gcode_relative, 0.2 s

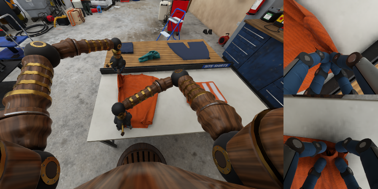R 368 108 27, 0 0 -100, 69 73 0, 32, tips 0 -26 179, 26 0 179, 0 26 179, -27 0 179. L 832 155 182, 6 12 -99, -3 99 12, 0, tips 0 9 179, 12 -4 179, -1 -11 182, -13 -4 180. Base. Head -5 55. Camera 111 -5 816, 57 -5 -82, -9 -100 0

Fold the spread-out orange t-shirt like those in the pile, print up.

T1 G91 G1 X0.0 Y0.0 Z0.0 A0.0 B0.0 C0.0 S24.7
T1 M100 (thumb) 0.0 3.0 0.0
T1 M100 (index) -4.4 0.0 0.2
T1 M100 (middle) 0.0 -3.6 0.0
T1 M100 (ring) 3.5 0.0 0.2
